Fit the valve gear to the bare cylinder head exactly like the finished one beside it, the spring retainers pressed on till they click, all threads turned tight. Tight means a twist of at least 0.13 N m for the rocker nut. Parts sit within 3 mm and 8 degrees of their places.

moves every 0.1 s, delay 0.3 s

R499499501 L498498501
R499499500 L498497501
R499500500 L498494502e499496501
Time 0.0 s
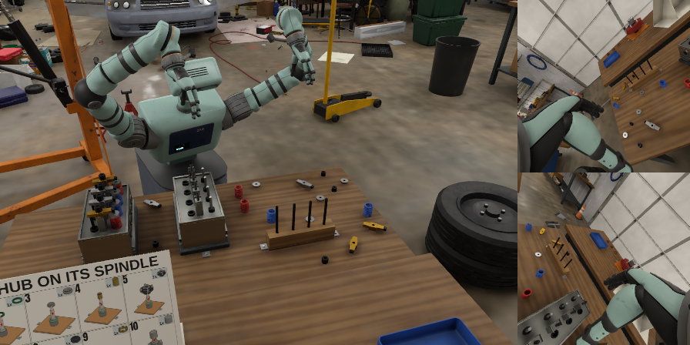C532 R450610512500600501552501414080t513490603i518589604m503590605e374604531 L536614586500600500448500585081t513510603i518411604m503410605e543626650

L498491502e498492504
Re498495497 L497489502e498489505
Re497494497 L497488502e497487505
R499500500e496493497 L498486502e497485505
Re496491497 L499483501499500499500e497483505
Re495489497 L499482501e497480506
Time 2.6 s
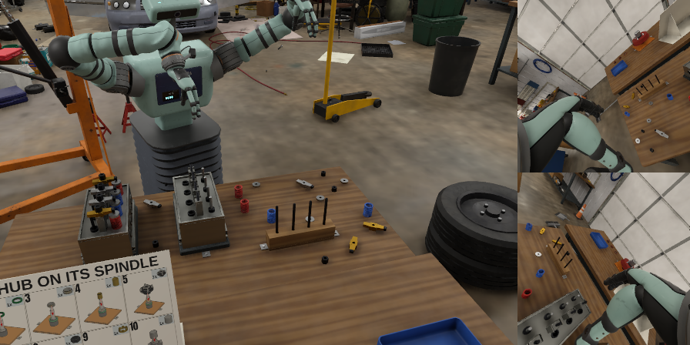C532 R450610512500600501552501414080t513490603i518589604m503590605e363575531 L536574586500600500448500585081t513510603i518411604m503410605e534578662

hold
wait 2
B502503498
B505511494
B510521488
B515530483
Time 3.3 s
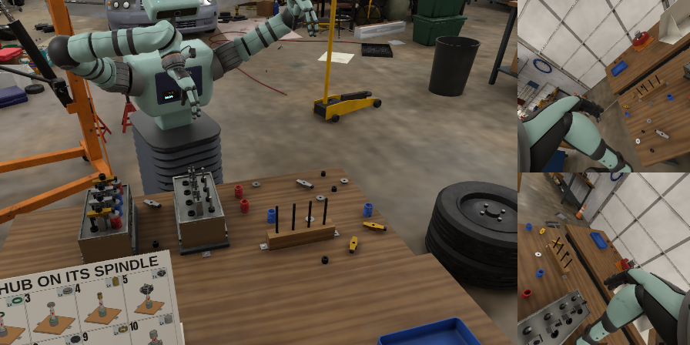C532 R450610512500600501552501414080t513490603i518589604m503590605e363575531 L536574586500600500448500585081t513510603i518411604m503410605e534577662

B519538478
B522546474
B525552471
B528555469
B529557467
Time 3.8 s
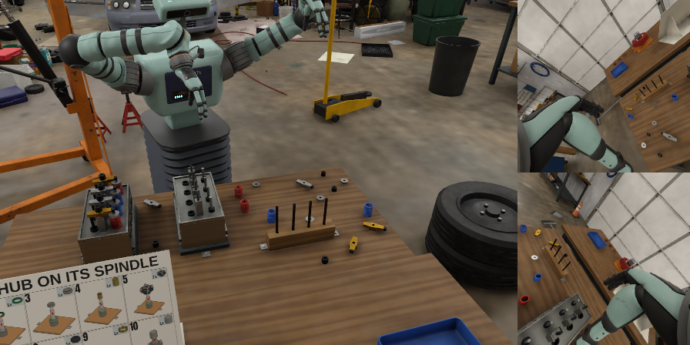C532 R457610511500600501547501412080t513490603i518589604m503590605e372575535 L547573581500600500452500588081t513510603i518411604m503410605e549577657

B529558466
B529558467
B528555469
B525550472
B522544475
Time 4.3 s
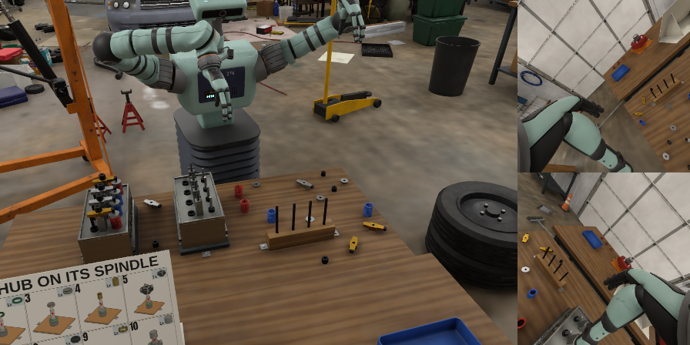C532 R475610508500600501536501407080t513490603i518589604m503590605e393575542 L573574566500600500463500593081t513510603i518411604m503410605e583577641

B519537478
B514529483
B509520489
B505510495
hold
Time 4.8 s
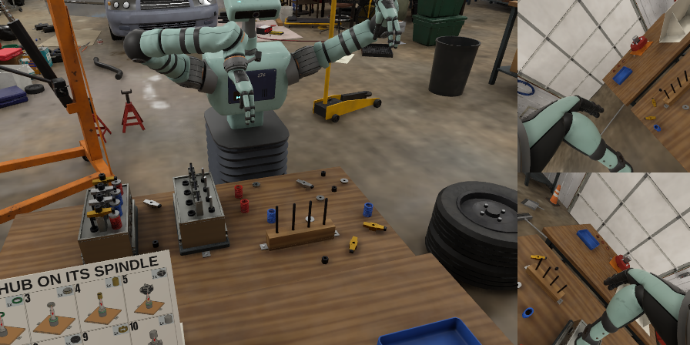C532 R491610503499600501526501403080t513490603i518589604m503590605e412575546 L594574551500600500473500596081t513510603i518411604m503410605e612577625

hold
R497499501
hold
hold
hold
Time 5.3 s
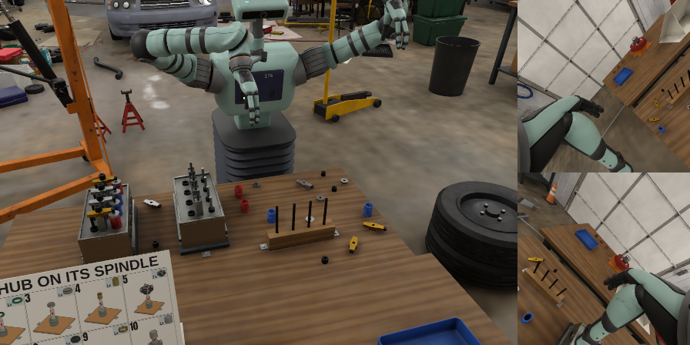C532 R493610502500600501524501403080t513490603i518589604m503590605e416575546 L597573548500600500475500597081t513510603i518411604m503410605e618577621

hold
hold
hold
hold
Ri501500500
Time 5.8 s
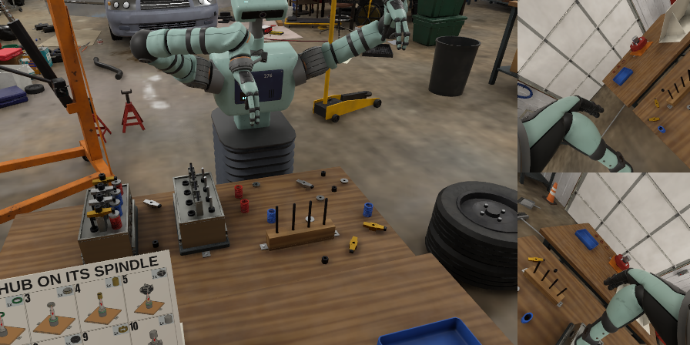C532 R494610502500600501524501403080t513490603i518589604m503590605e416575546 L598574548500600500475500597081t513510603i518411604m503410605e618577621

Rm501500500
Ri502500500m502500500
hold
hold
hold
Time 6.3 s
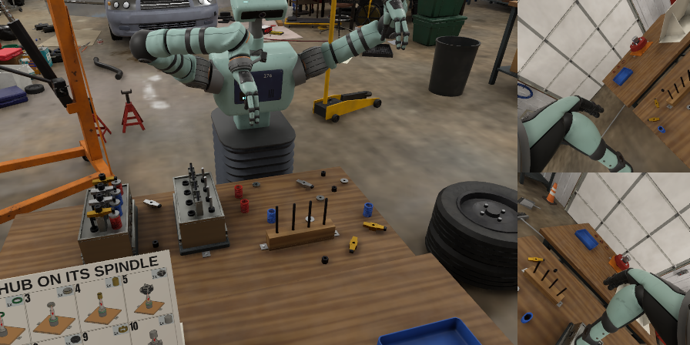C532 R494610502500600501524501403080t513490603i519589604m504590605e416575546 L598574548500600500475500597081t513510603i518411604m503410605e618577621

hold
R500500501i500499500
R506505499500499500500t500506501i500491501m500494500
R513512497500498500500t500511501i500486501m500488500
R521520494500497500500t500512501i500486501m500488500
R528527493500496500500t500512500i500488500m500488500
R532530492499495499500t500511500i500489500m500488500
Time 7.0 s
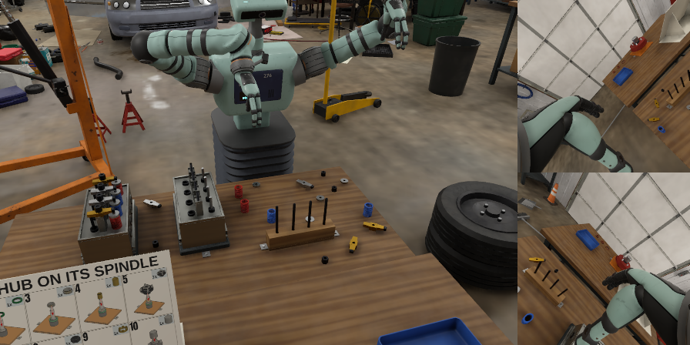C532 R496612502500600501525501403080t513493604i520583605m505587605e417575546 L597573548500600500475500597081t513510603i518411604m503410605e618577621

R533531491499495499500t500512500i500490500m500488500
R533532491500495499500t500512500i500489500m500488500
R534533492500495499500t500511500i500488500m500488500
R534533492499495499500t500510500i500494500m500489500
R534532491499495499500t500508500i500495500m500495500
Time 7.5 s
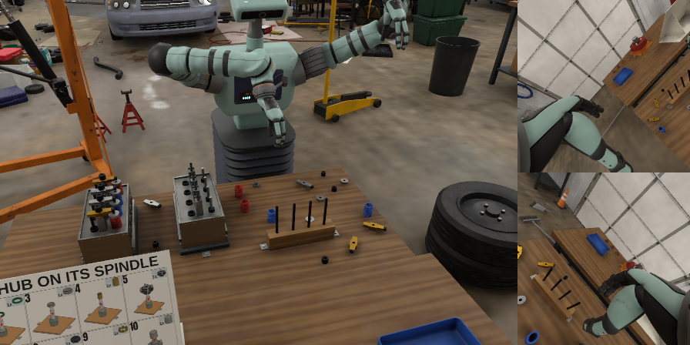C532 R512628496499600501533501406043t513511605i520565606m505567605e430582538 L598573548500600500475500597081t513510603i518411604m503410605e618577621

R534532491499495499500t500504500m500496500
R533532491499495499500t500500499m500499500
R532532491499495499500t501506498i500496498m500495498
R531530491499495499500t500502500i500500499m500499500
R526525493499496499500i500501500
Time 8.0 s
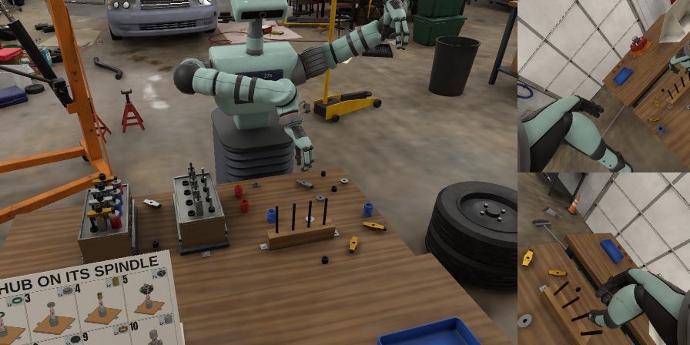C532 R532647491500600501542501409020t513522605i520555606m505556605e448594533 L598573548500600500475500597081t513510603i518411604m503410605e618577621

R520519495499497500500
R513513496499498500500
R508508498499499499500
hold
hold
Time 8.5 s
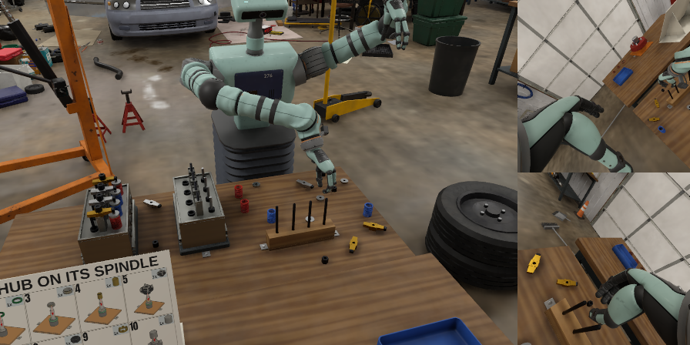C532 R547662487499600501548501413017t513524604i520555605m505554605e465607534 L598574548500600500475500597081t513510603i518411604m503410605e618577621

R499498501
hold
hold
hold
hold
hold
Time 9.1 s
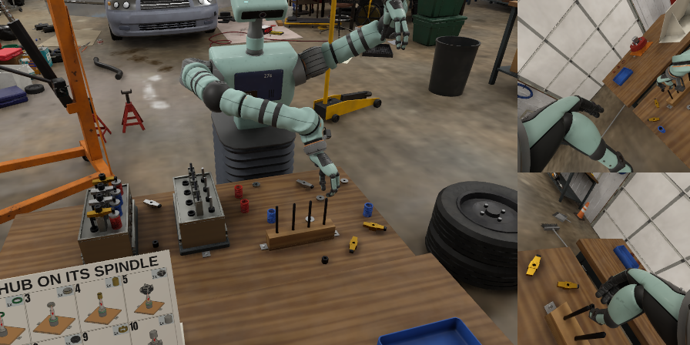C532 R548663486500600500549500413018t513524605i520555605m505554605e468610535 L598573548500600500475500597081t513510603i518411604m503410605e618577621

hold
hold
R497497502
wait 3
R499504501
R499510502
R499513502
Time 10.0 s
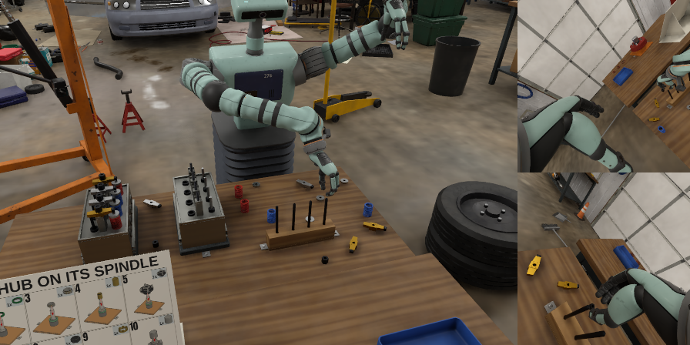C532 R548663486500600500549500413018t513524605i520555605m505554605e467609535 L598573548500600500475500597081t513510603i518411604m503410605e618577621

R499513502t500503500i500497500m500497500
R499510502t500505500i500495500m500495500
R499507502i500495500m500495500
R498503501t500505500i500495500m500494500
R498500501t500505500i500495500m500494500
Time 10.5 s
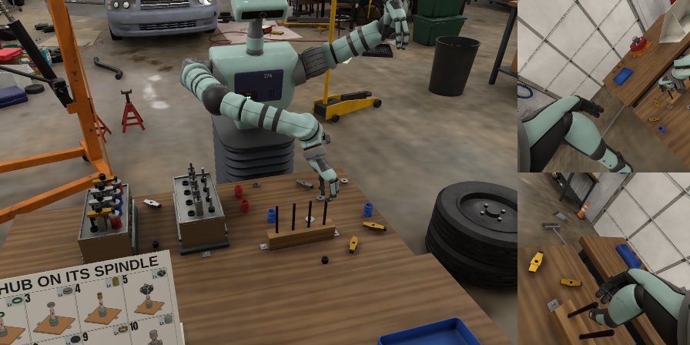C532 R548669487500600500549500413017t513525605i520554605m505554605e468612535 L598574548500600500475500597081t513510603i518411604m503410605e618577621

Rt500505500i500495500m500494500
Rt500505500i500494500m500495500
Rt500502499i500497499m500499499
Rt500506498m500498498
R499497501m500498498
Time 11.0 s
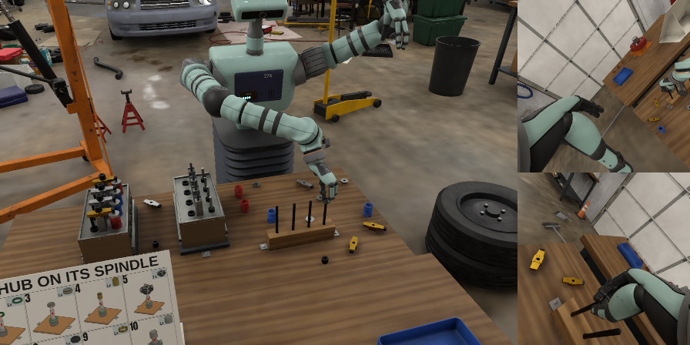C532 R548671487500600500549500413002t513531605i520547606m505545606e468614535 L598573548500600500475500597081t513510603i518411604m503410605e618577621

R499489501t500507498i499497499m500496499
R498478501
R498466501
R497455501
R494450501e497479501
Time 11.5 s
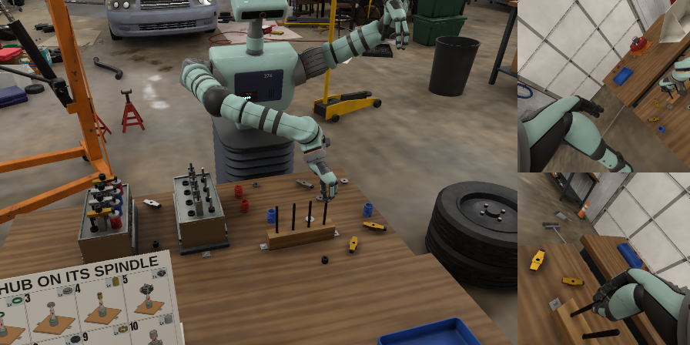C532 R548670487500600500549500413000t513533604i521546606m505544605e468613535 L598574548500600500475500597081t513510603i518411604m503410605e618577621

R490449501500501500500
R487450500500502500500
R485453500500502500500
R478463500500503500500
R469474500501504500500
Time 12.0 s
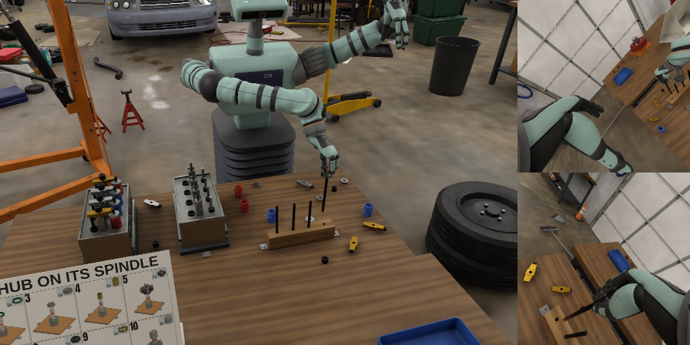C532 R546647487500600500548500412000t513534604i521546606m505542605e465600535 L598573548500600500475500597081t513510603i518411604m503410605e618577621

R459484499501506500500
R452491498500507500500
R448493498500508500500
R447493498500508500500
R447493498500508501500
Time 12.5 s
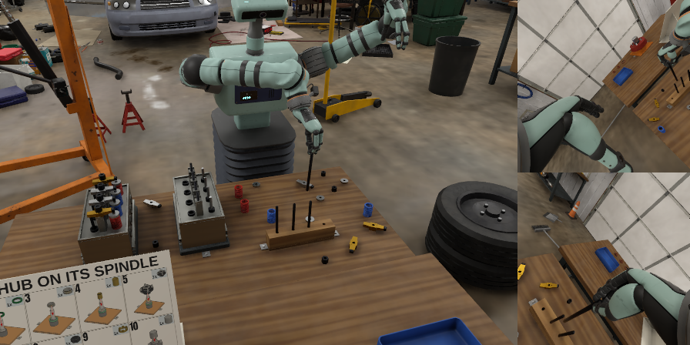C532 R532630486500600500542500409000t513534604i521546606m505542605e452589535 L598574548500600500475500597081t513510603i518411604m503410605e618577621

R448493498501508501500
R448493497501508500500
R448494497501508500500
R448494498500508501500
R448493498500508501500
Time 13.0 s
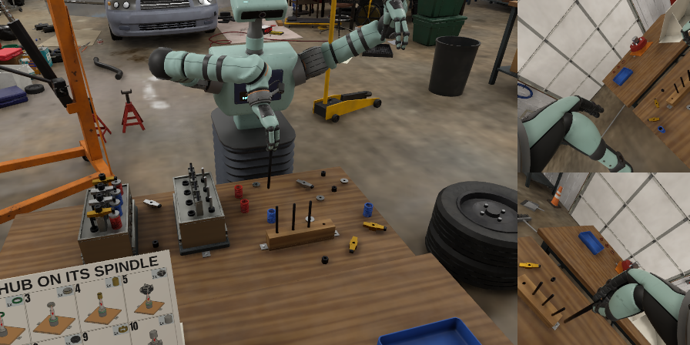C532 R504626485501600499528499404000t513534604i521546606m505542605e428585537 L598573548500600500475500597081t513510603i518411604m503410605e618577621

R448493498501508501500
R449494498501508500500
R450495498500507500500
R452496498500507501500
R459497498500506501500
